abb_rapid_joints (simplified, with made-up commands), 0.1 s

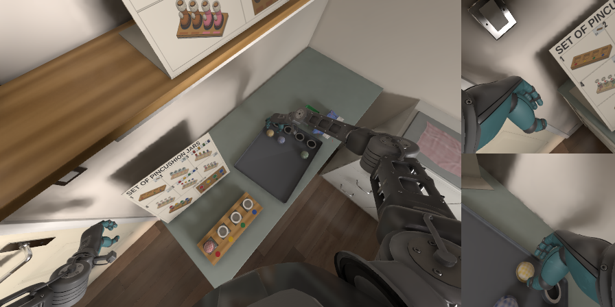R joints 48 52 -81 57 120 -28 -61, 579 -414 67, 1 0 -100, 81 59 0, 49, tips 15 15 125, 24 79 125, 7 79 126, -10 41 66. L joints -23 117 -41 138 -12 -45 134, 296 429 209, 0 2 -100, -96 -28 -1, 29, tips 15 -25 124, 24 -69 125, 6 -69 126, -10 -40 66. Torso joints 614. Base. Head -19 69. Camera 213 -18 872, 34 -12 -93, -33 -94 0
T_ROB_R: MoveAbsJ [48.4,51.9,-81.0,57.0,120.3,-28.4,-60.6], v10, fine, tool0;
T_ROB_R: g_MoveTo 49.3;
T_ROB_R: Set_thumb [15.1,14.8,124.7];
T_ROB_R: Set_index [23.9,78.9,125.3];
T_ROB_R: Set_middle [6.8,79.3,125.6];
T_ROB_R: Set_ring [-10.0,40.8,65.8];
T_ROB_L: MoveAbsJ [-22.8,117.4,-41.0,138.0,-12.3,-44.6,133.8], v10, fine, tool0;
T_ROB_L: g_MoveTo 28.9;
T_ROB_L: Set_thumb [14.7,-25.0,124.3];
T_ROB_L: Set_index [23.6,-68.8,125.2];
T_ROB_L: Set_middle [6.3,-69.2,125.7];
T_ROB_L: Set_ring [-10.2,-40.4,65.7];
Set_torso [613.8];
Set_base [0.0,0.0,0.0];
Set_head [-19.2,68.7];

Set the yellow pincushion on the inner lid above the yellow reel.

T_ROB_R: MoveAbsJ [48.1,51.6,-80.8,56.6,120.4,-28.2,-60.9], v20, fine, tool0;
T_ROB_R: Set_thumb [15.2,14.8,124.8];
T_ROB_R: Set_index [23.8,78.3,125.3];
T_ROB_R: Set_middle [6.8,79.4,125.6];
T_ROB_R: Set_ring [-10.0,40.8,65.9];
T_ROB_L: MoveAbsJ [-22.8,117.4,-41.0,138.0,-12.3,-44.5,133.9], v10, fine, tool0;
T_ROB_L: g_MoveTo 29.4;
T_ROB_L: Set_thumb [14.6,-24.8,124.4];
T_ROB_L: Set_index [23.4,-69.2,125.9];
T_ROB_L: Set_middle [6.3,-69.4,125.8];
T_ROB_L: Set_ring [-10.2,-40.4,65.8];
Set_base [0.1,-0.1,0.0];
Set_head [-19.1,68.7];
